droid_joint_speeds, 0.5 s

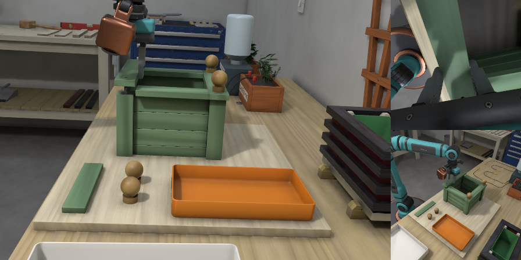R joints -20 -12 103 0 90 114, 499 161 198, 0 0 -100, 100 -6 0, 43. Camera 542 -795 396, 12 94 -33, 99 -10 6

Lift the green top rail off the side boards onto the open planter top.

[0.12, 0.27, -0.28, 0.00, 0.01, -0.12, 0.70]
